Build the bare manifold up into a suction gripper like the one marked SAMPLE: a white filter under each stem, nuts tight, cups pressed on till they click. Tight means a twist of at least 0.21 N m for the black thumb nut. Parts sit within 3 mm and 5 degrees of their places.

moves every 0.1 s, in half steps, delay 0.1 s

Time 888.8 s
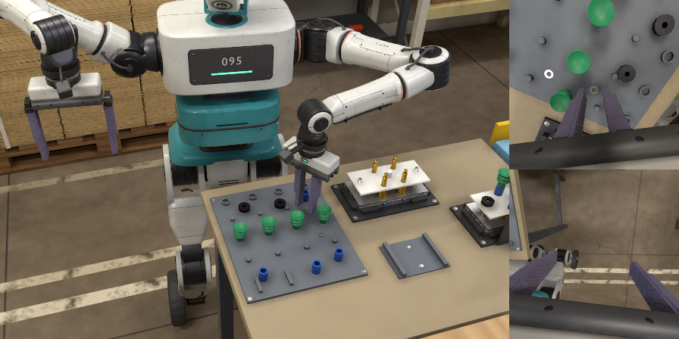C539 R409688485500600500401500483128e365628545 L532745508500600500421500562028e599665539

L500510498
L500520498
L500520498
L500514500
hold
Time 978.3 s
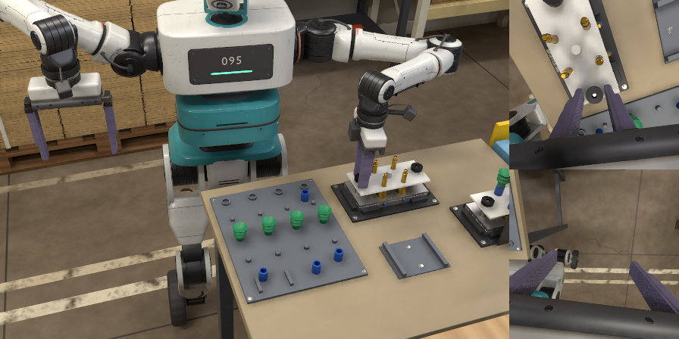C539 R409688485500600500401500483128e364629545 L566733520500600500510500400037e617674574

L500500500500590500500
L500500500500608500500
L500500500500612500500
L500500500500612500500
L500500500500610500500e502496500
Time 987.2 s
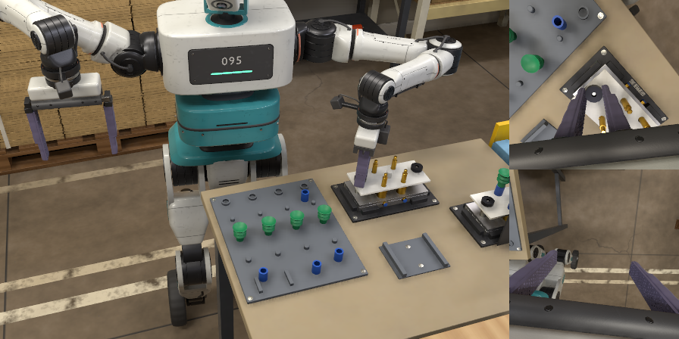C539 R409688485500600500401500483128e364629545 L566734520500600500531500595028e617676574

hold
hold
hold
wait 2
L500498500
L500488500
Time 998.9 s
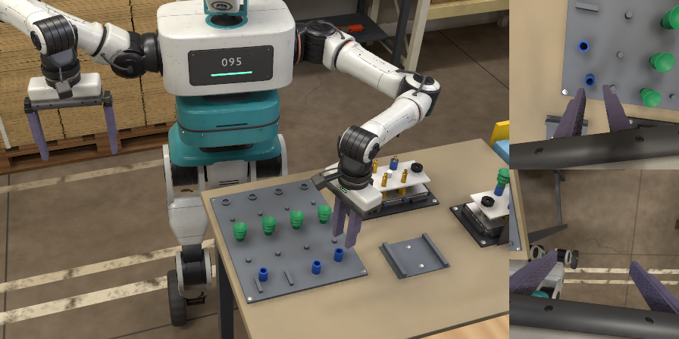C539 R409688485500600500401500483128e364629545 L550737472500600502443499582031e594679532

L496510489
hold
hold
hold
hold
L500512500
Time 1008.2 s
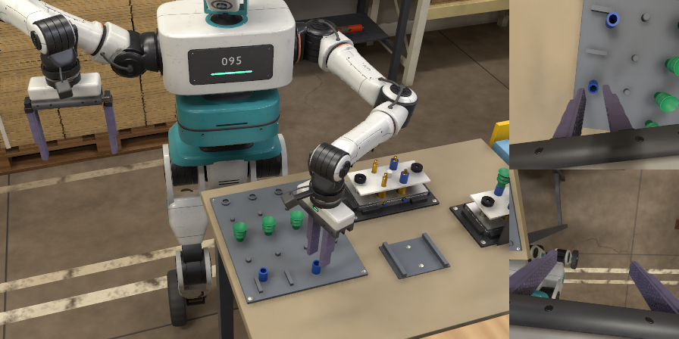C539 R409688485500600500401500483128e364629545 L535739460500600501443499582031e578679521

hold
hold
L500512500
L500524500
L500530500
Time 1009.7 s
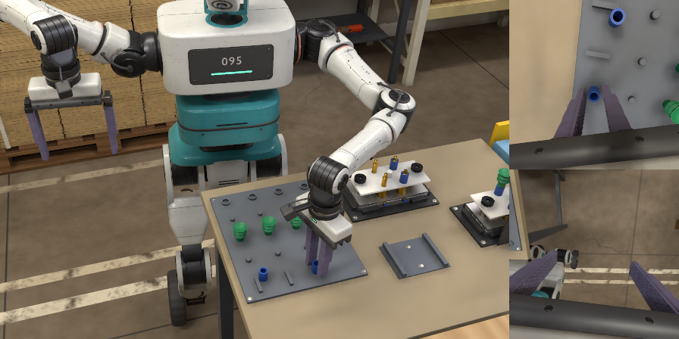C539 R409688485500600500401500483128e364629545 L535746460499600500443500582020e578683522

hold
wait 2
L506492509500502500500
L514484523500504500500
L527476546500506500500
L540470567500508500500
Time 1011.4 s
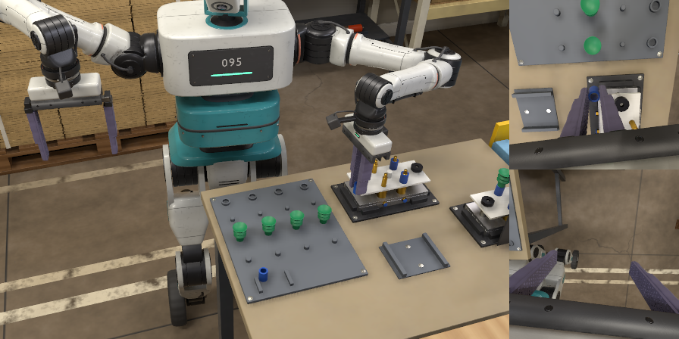C539 R409688485500600500401500483128e364630545 L563726507500600499463501593019e613676561

L550470585502512498500
L546478578502512498500
L533494558
L520508533
L509510514
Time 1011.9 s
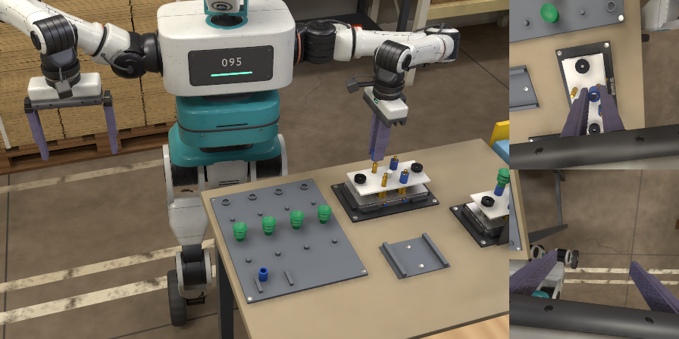C539 R409688485500600500401500483128e364630545 L575720528500600499472501596019e619674586

hold
hold
hold
L500502500
L498506500
L498510500
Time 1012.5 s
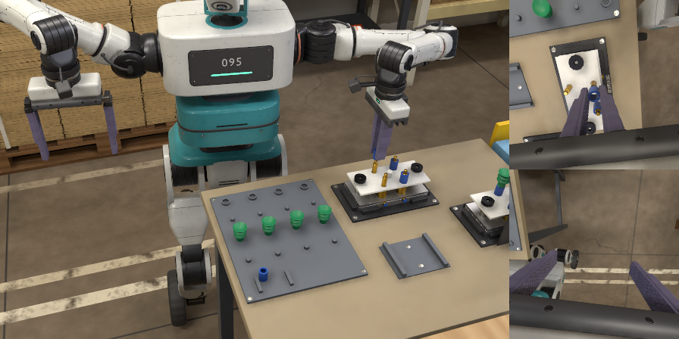C539 R409688485500600500401500483128e364630545 L576721530500600500472500596019e619674589

L500512500
L500510500500502500500
L500510498
L500510498
L500510500
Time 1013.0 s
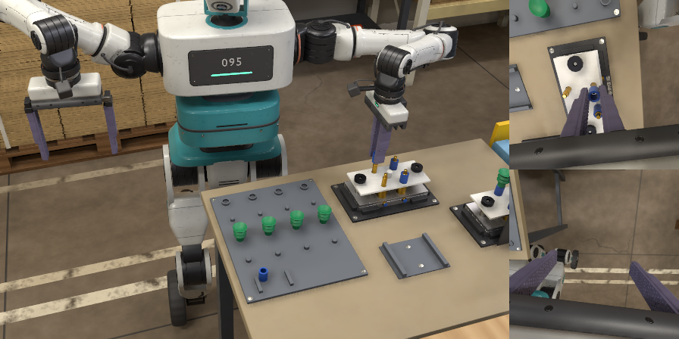C539 R409688485500600500401500483128e364630545 L576724530500600500473500596019e619674589

L500510502
L500510500
L500510500
L500510500
L500510500
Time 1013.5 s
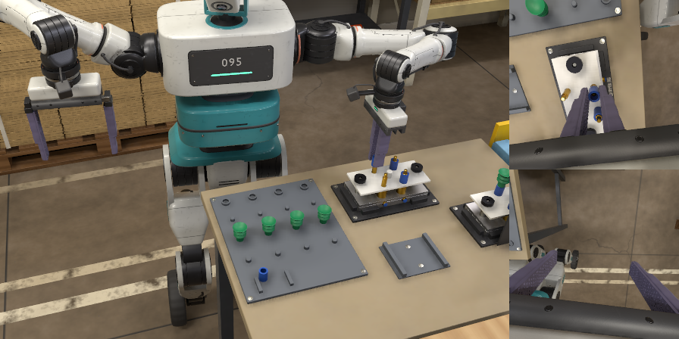C539 R409688485500600500401500483128e364630545 L576727530500600500473500596019e619675590

L500510500
L500510500
L500510500
L500510500
L500510500
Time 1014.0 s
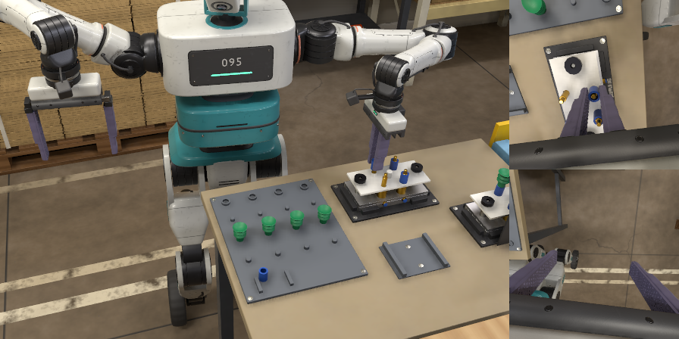C539 R409688485500600500401500483128e364630545 L576730530500600500473500596019e619675591

L500510500
L500510500
L500508500
hold
hold
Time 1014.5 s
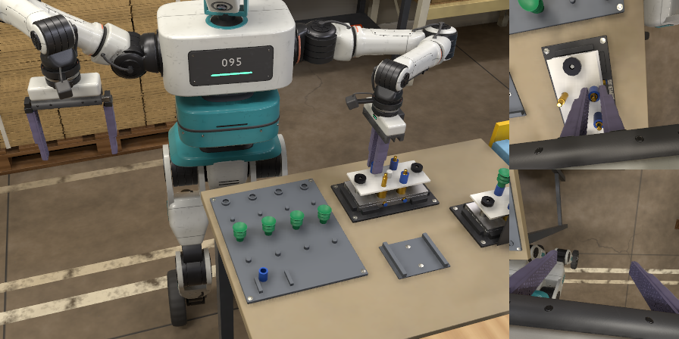C539 R409688485500600500401500483128e364630545 L576732530500600500473500596019e619675591

L500500500
hold
hold
hold
L500500500500500500512
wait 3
L500494500
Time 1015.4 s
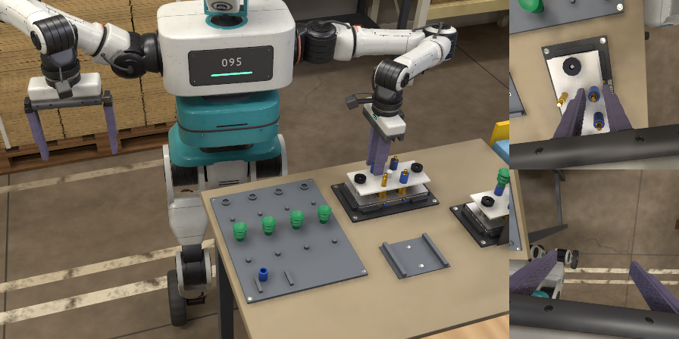C539 R409688485500600500401500483128e364630545 L576732530500600500473500596031e619675591

L500482500
L500468500
L498456498
L488454487500498500500
L466466465
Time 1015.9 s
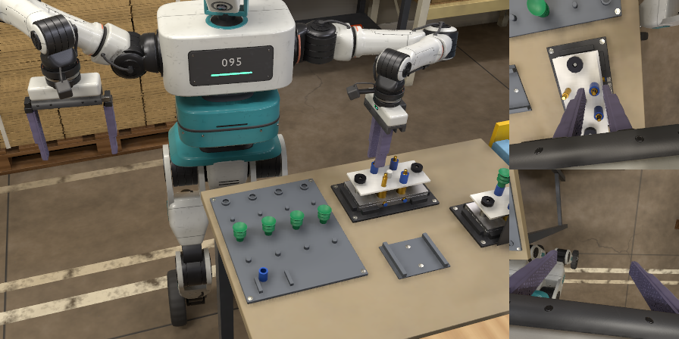C539 R409688485500600500401500483128e364630545 L576724530500600499472501596031e619675590

L446484442502496500500
L435504428502494500500
L429516425500494500500
L427520426498494500500e463504397
L429522425498494500500e458502406
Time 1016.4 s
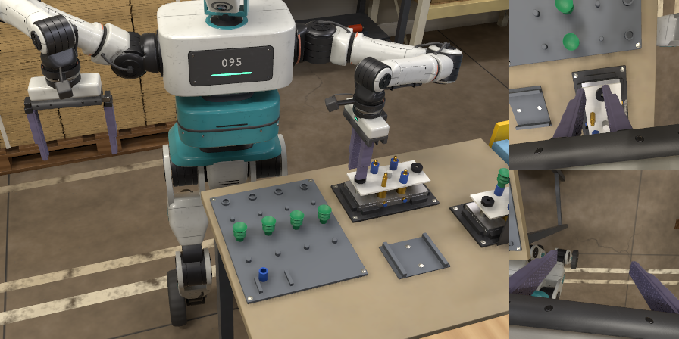C539 R409688485500600500401500483128e364629545 L560723513500600501468499595031e614676564

L430522423498494502500
L430522423498494502500
L427520424498494500500
L427520424498494500500
L430522423498494502500
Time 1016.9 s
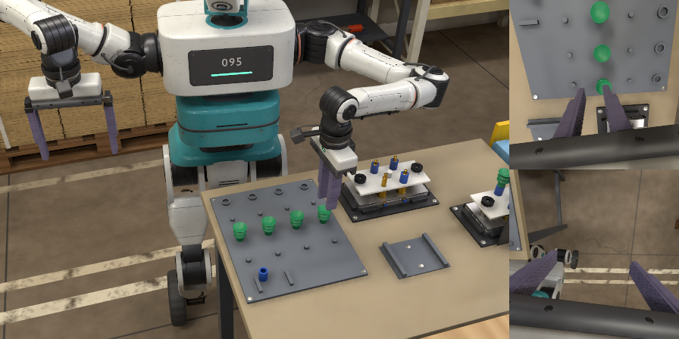C539 R409688485500600500401500483128e364629545 L540729492501600501463499593031e600677539

L430522423498494502500
L430522423
L430522423498496500500
L430520423498494500500
L431520425498494502500
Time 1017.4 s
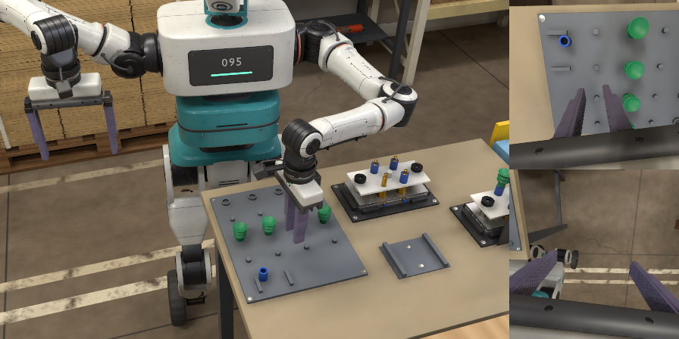C539 R409688485500600500401500483128e364629545 L519735469500600502457499590031e573678519

L435520428496494501500
L445518436
L460512453496498501500
L478506469498498500500
L491502484
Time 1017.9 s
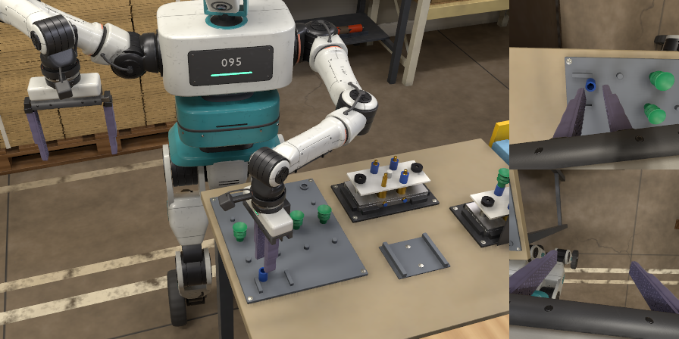C539 R409688485500600500401500483128e364629545 L506739456500600501454499589031e555678513

hold
L502500498498500502500
hold
L500502500
hold
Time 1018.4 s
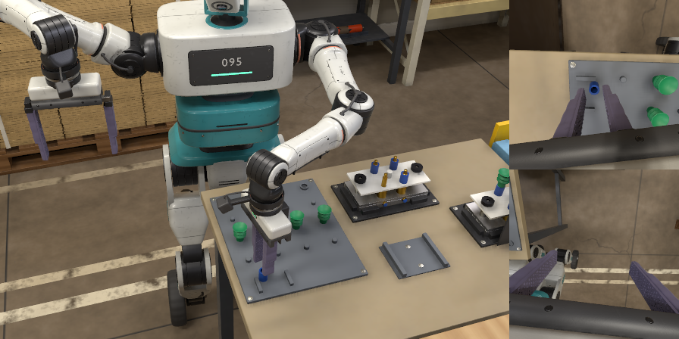C539 R409688485500600500401500483128e364629545 L505739455500600500454500589031e553678513

hold
L500508500
L500520500
L500530500
L500532500
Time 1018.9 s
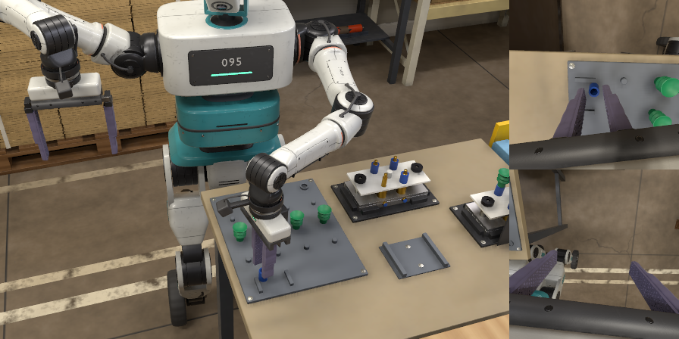C539 R409688485500600500401500483128e364629545 L505742455500600500454500589031e553679513

L500524500
L500514500
L500506500
hold
L500500500500500500469
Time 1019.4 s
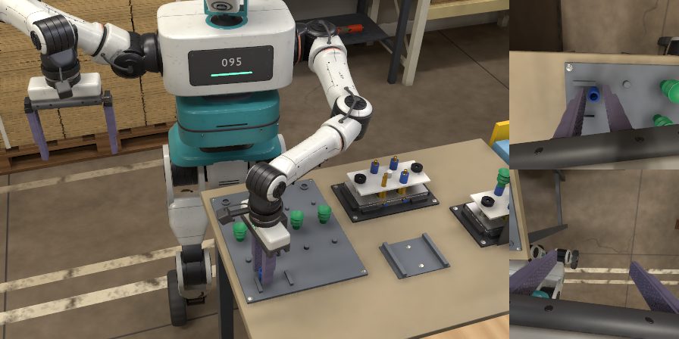C539 R409688485500600500401500483128e364629545 L505746455500600500454500589031e553682513

hold
hold
hold
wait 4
L507488504
L516474513
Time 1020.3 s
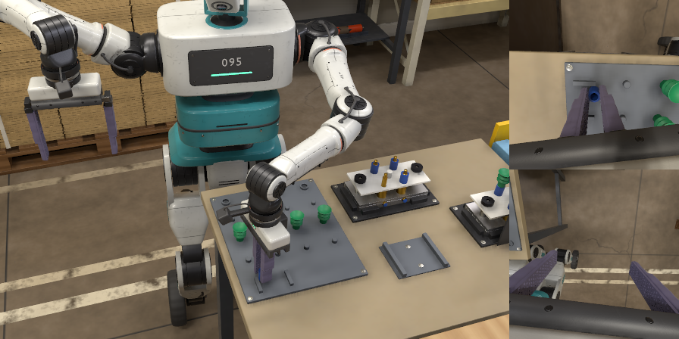C539 R409688485500600500401500483128e364629545 L505746455500600500454500589019e553681513

L540470533
L563474553
L577474564
L582474569502498500500
L584474570
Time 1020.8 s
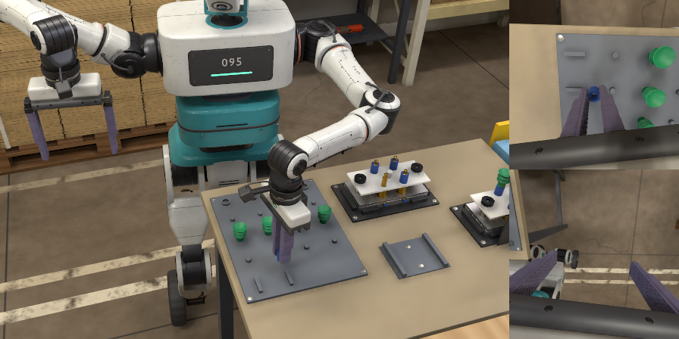C539 R409688485500600500401500483128e364630545 L520738467500600499454501589019e577680521

L584472572
L584472572
L584472570
L584472570502498498500
L584474570
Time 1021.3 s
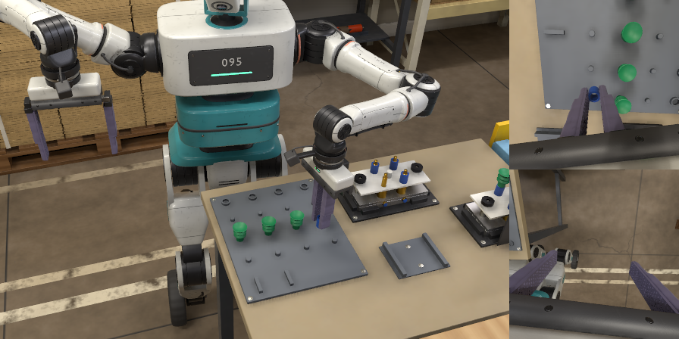C539 R409688485500600500401500483128e364630545 L542731486499600499453501588019e599678538

L584474570
L584472570
L584472570
L584474570
L580474567
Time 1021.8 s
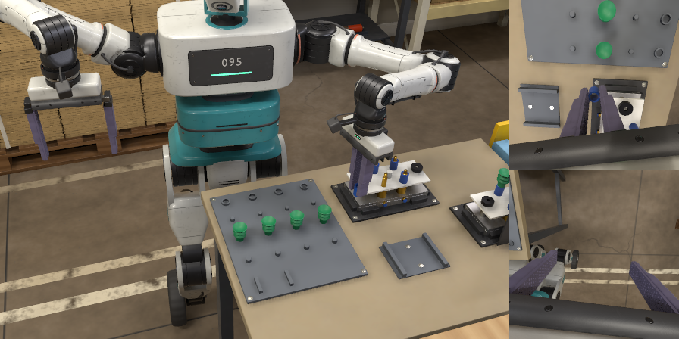C539 R409688485500600500401500483128e364630545 L565724505500600499452501588019e614676563

L573476562502498500500
L552490545
L531504527
L514508511502500498500
hold
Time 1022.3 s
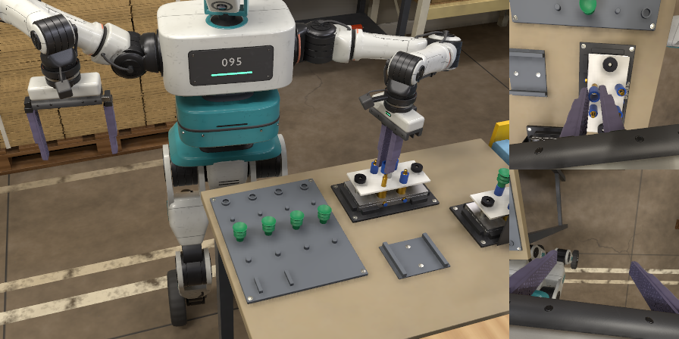C539 R409688485500600500401500483128e364630545 L579721517499600499452500588019e618675578

L500500500
hold
hold
L500504500
L500508498
L500510498
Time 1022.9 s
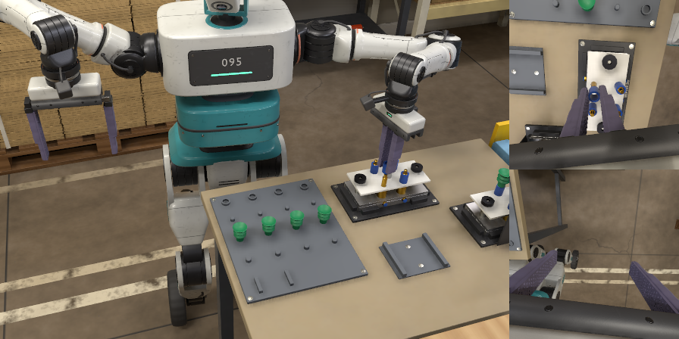C539 R409688485500600500401500483128e364629545 L579721517500600500452500588019e618675578

L500510500
L500510500
L500510500
L500510500
L500510500
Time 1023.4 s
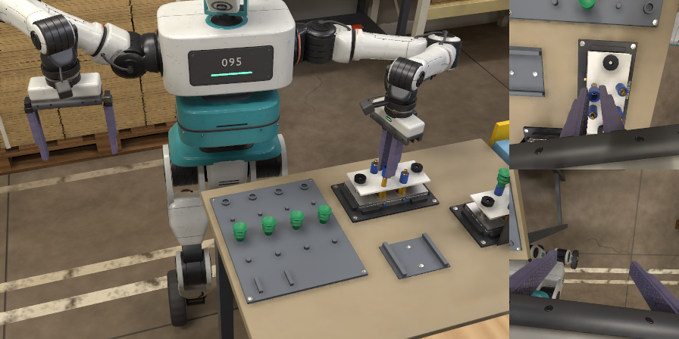C539 R409688485500600500401500483128e364629545 L580724517500600500452500588019e618676579

L500510500
L500510500
L500510500
L500510500
L500510500
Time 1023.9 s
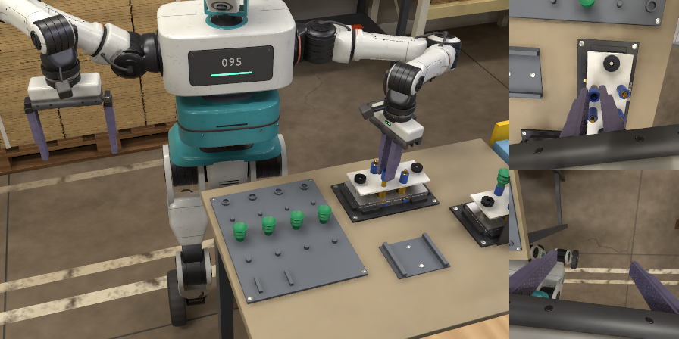C539 R409688485500600500401500483128e364629545 L580727517500600500452500588019e618676579

L500512500
L500512500
L500510500
L500508500
L500510500
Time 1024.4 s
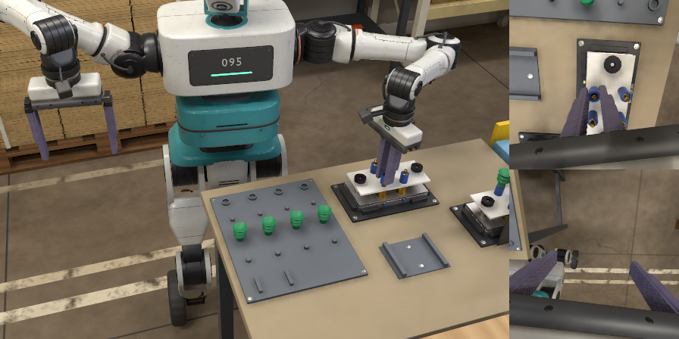C539 R409688485500600500401500483128e364629545 L579730517500600500452500588019e618677580

L500510500
L500510500
hold
hold
L500502500500500500512
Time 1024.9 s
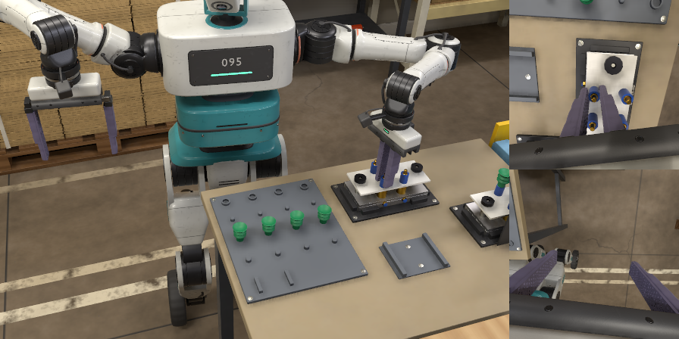C539 R409688485500600500401500483128e364629545 L579732517500600500452500588019e618677580

hold
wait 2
L500500500
hold
L500496500
L500486500
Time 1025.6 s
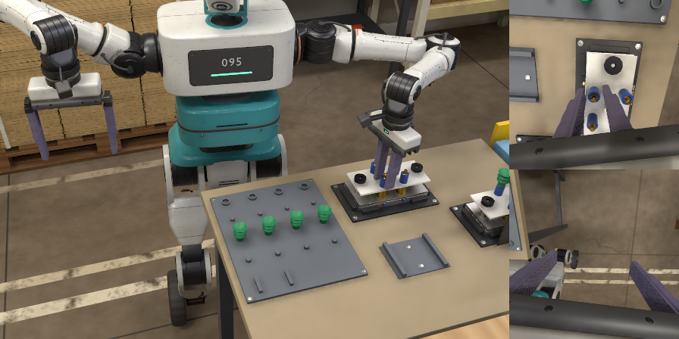C539 R409688485500600500401500483128e364629545 L579732517500600500452500588031e618677580

L500474500
L496466497
L489468494500500500504
L463486482e494494460
L438504473500500500508e486498436
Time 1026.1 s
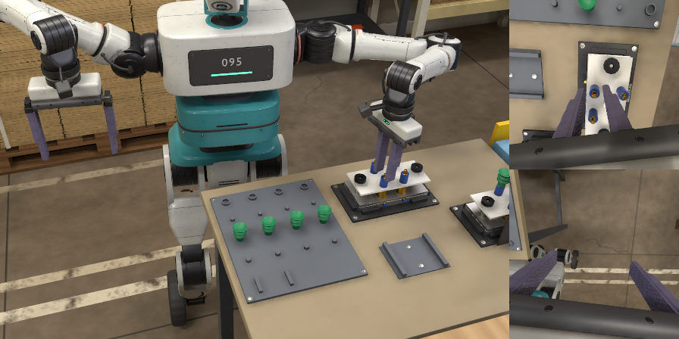C539 R409688485500600500401500483128e364629545 L578725516500600500452500587031e618676578

L422514464500498500500e479502420
L414516460500498500511
L412514460500498500500
L414516460500498500504
L422520464
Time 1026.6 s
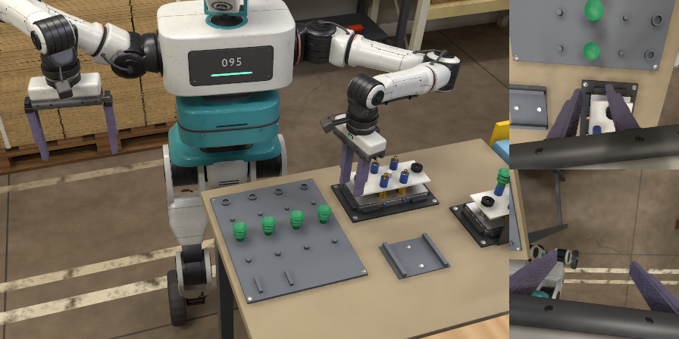C539 R409688485500600500401500483128e364629545 L555729506500600500450500587046e611677557

L431524470
L453526478
L476524489
L491514496
hold
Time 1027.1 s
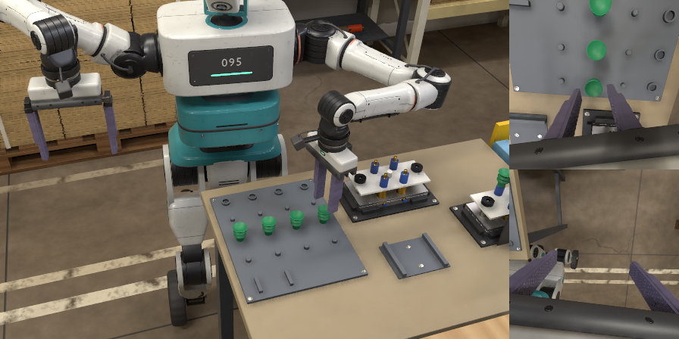C539 R409688485500600500401500483128e364629545 L542735500501600500450500587046e602680542

hold
hold
L500516498
L500532498500498502500
L502542500
L502544500500500500500
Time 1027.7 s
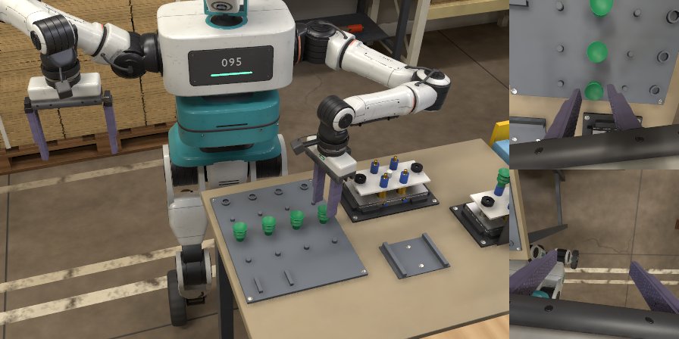C539 R409688485500600500401500483128e364630545 L542738499500600500450500586046e603682543

L500534500
L498518500
hold
hold
L500500500500500500460
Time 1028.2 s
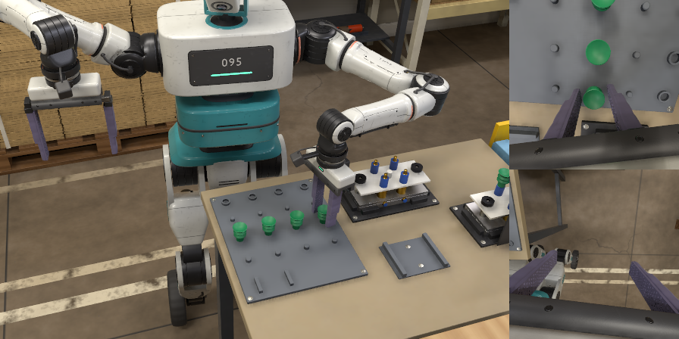C539 R409688485500600500401500483128e364630545 L542746499500600500450500586046e603685543

L500500500500500500460
L500500500500500500460
hold
L500500500500500500468
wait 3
L502484500
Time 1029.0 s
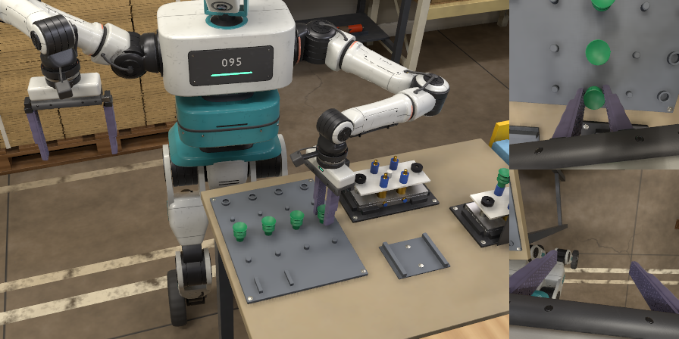C539 R409688485500600500401500483128e364630545 L542746499500600500450500586032e603685544

L502466500
L509444506
L521430516e512462513
L542432533
L564444547
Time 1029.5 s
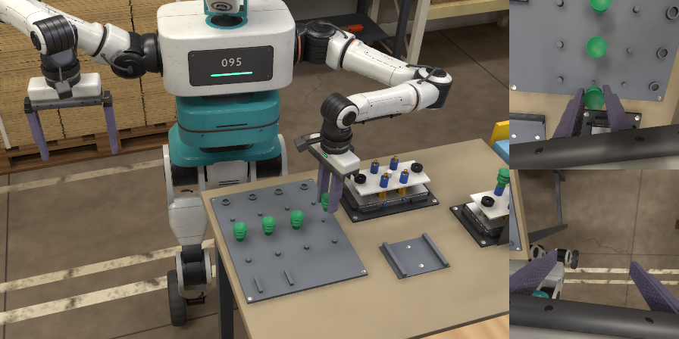C539 R409688485500600500401500483128e364630545 L544735501500600500450500586032e605680545

L577458556
L580468559
L582472559
L582472559
L582472561
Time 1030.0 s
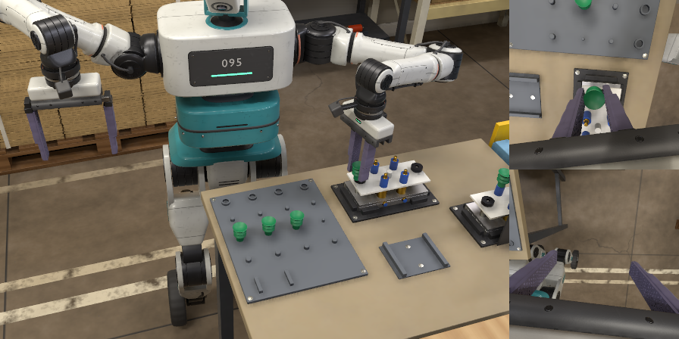C539 R409688485500600500401500483128e364630545 L564723516499600499450500586032e616675568

L580472559502498498500
L577482556
L569494551
L548510534
L525520517
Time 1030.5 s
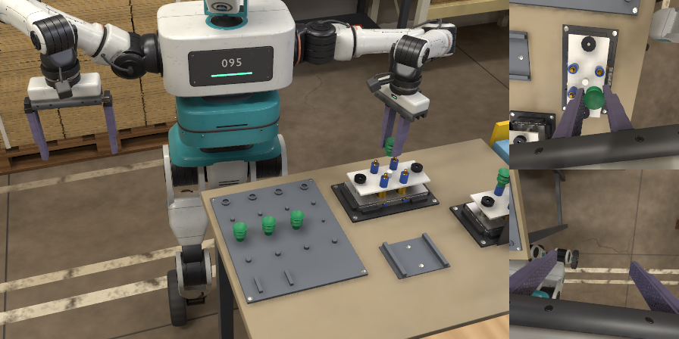C539 R409688485500600500401500483128e364630545 L587718532499600500449500586032e618674598

L509516506
hold
L500502500
hold
hold
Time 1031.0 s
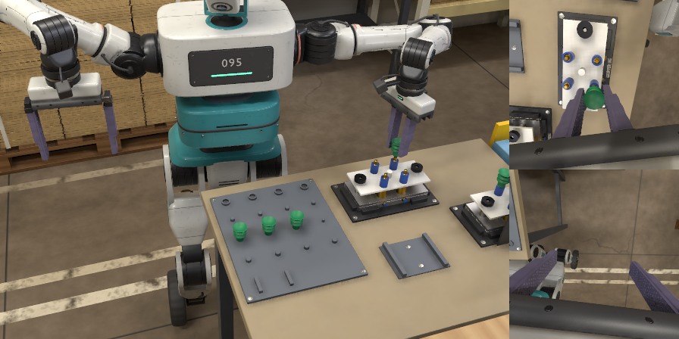C539 R409688485500600500401500483128e364630545 L589720534500600500449500586032e618674599

L500504500
L500508500
L500510500
L500510500
L500510500
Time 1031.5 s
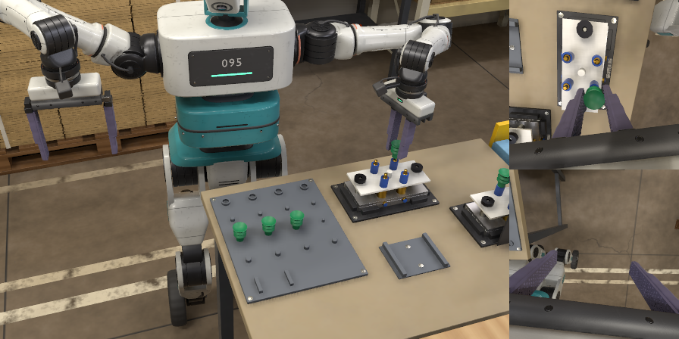C539 R409688485500600500401500483128e364630545 L589722534500600500449500586032e618674600

L500512500
L500512500
L500510500
hold
hold
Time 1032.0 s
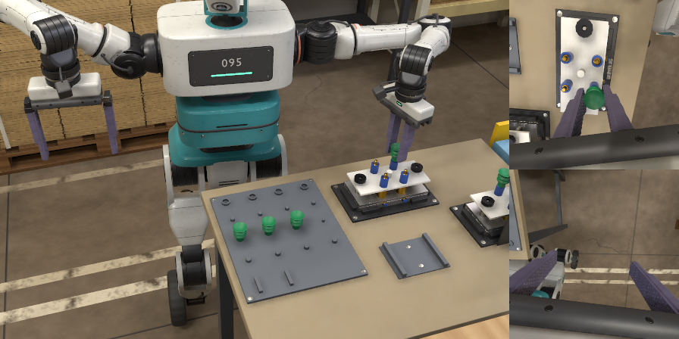C539 R409688485500600500401500483128e364630545 L589724534500600500449500586032e618674601

L500506500
L500508500
L500512500
L500516500
L500518500
L500520500
hold
L498518500
L498512500
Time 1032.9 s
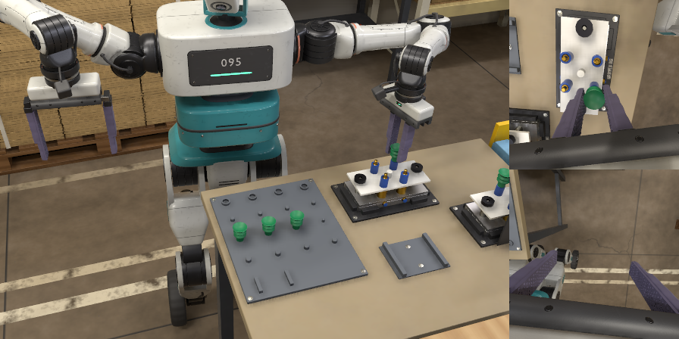C539 R409688486500600500401500483128e364630545 L589725534500600500449500586032e618674601

L500504500
L500500500
L498498500
L498496500
hold
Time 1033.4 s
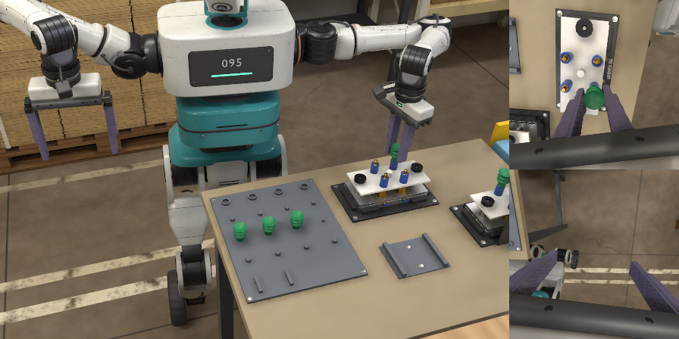C539 R409688485500600500401500483128e364630545 L589725534500600500449500586032e618674601

hold
L500500500
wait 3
L500500500500500500513
hold
hold
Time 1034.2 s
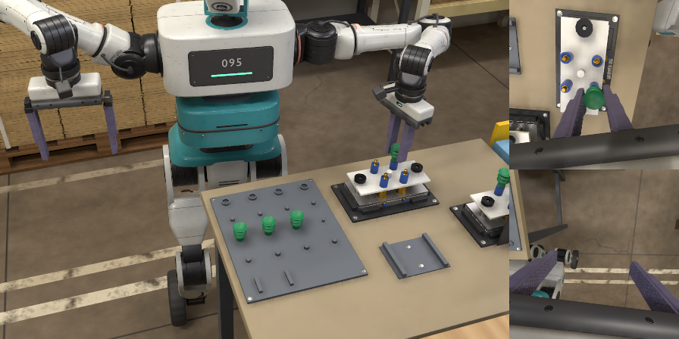C539 R409688485500600500401500483128e364630545 L589725534500600500449500586032e618674601

hold
L500494500
L500476500
L496462499
L491454496
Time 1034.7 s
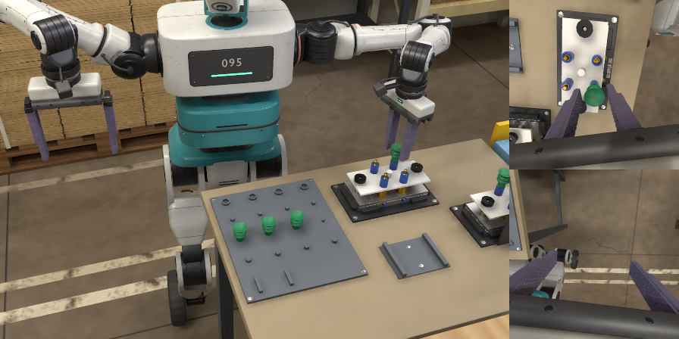C539 R409688485500600500401500483128e364630545 L588720534500600500449500586045e618674599

L476462485
L446488465
L420514449500498500500
L411528446
L409532445
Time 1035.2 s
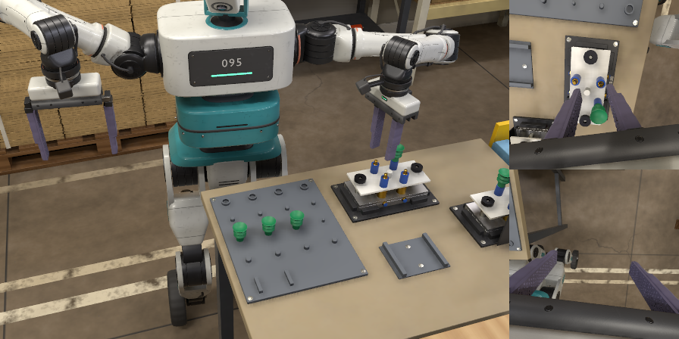C539 R409688485500600500401500483128e364630545 L575717525500600500448500585045e619675584

L409532443e476510395
L409532443500498502500e469508400
L409532443
L409532443
L409532443
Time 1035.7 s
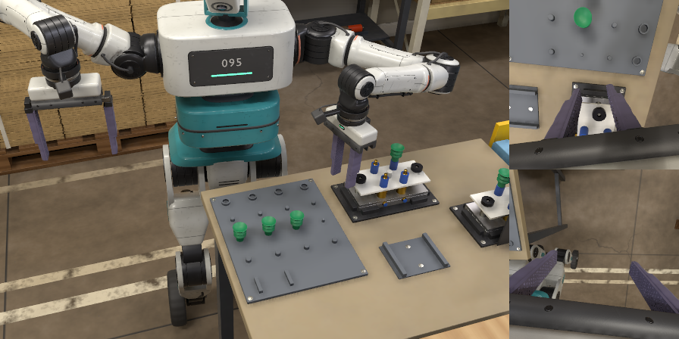C539 R409688485500600500401500483128e364630545 L550726510500600501447499585045e611678555

L411532444498498502500
L417530447
L426526453
L446520465
L468512477
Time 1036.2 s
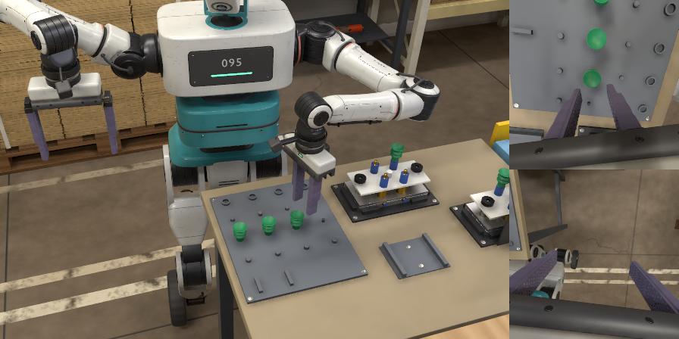C539 R409688485500600500401500483128e364630545 L528734496500600501447499585045e594682533

hold
L498502498
L500500500
hold
L500506500
L500520500
